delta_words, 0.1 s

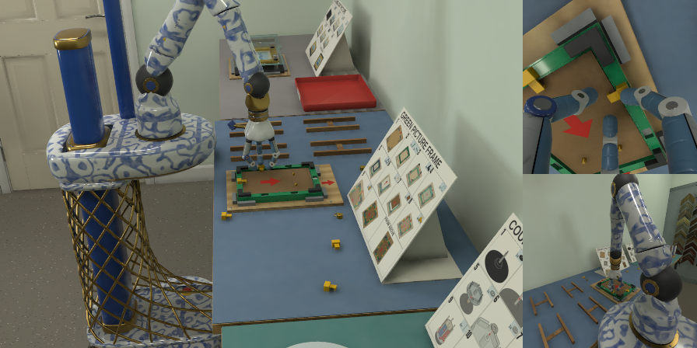R -36 848 1748, 1 100 1, 82 -1 58, 30, tips 0 -23 146, 19 11 146, -20 12 147. Base. Camera 901, -2 45 89, 100 4 0

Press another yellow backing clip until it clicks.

R left 6 up 16 near 14 cw 3 open 7t500499500i507504504m499500500 B500500500
